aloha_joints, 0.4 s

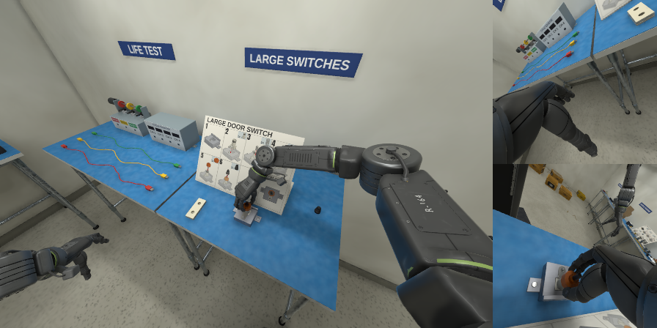R joints 88 34 -106 85 127 -60 -78, 501 -86 60, 0 -1 -100, -40 92 -1, 26, tips 11 19 105, 20 57 106, 5 58 106, -8 33 55, -18 33 50. L joints -10 103 -27 123 32 -27 73, 416 387 35, -1 0 -100, -100 0 1, 81, tips 13 10 103, 18 -89 104, 3 -90 105, -11 -90 102, -24 -88 86. Torso joints 731. Base. Head -10 40. Camera 151 -26 566, 75 -13 -65, -17 -99 -1
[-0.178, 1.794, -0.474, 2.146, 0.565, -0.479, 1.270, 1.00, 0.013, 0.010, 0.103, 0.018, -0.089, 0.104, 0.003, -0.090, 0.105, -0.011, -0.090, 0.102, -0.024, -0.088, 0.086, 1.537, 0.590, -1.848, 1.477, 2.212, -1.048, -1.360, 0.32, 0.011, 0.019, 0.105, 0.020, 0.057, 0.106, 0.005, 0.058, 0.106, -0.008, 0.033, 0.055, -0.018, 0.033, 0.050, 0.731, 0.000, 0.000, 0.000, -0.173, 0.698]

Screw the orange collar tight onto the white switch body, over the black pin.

[-0.178, 1.799, -0.473, 2.146, 0.570, -0.475, 1.269, 1.00, 0.013, 0.010, 0.103, 0.018, -0.089, 0.104, 0.003, -0.089, 0.105, -0.011, -0.090, 0.102, -0.024, -0.088, 0.086, 1.847, 0.638, -2.277, 1.845, 1.744, -0.367, -0.138, 0.11, 0.015, 0.039, 0.099, 0.019, 0.048, 0.103, 0.004, 0.049, 0.102, -0.008, 0.033, 0.052, -0.017, 0.033, 0.048, 0.729, 0.000, 0.000, 0.000, -0.174, 0.698]
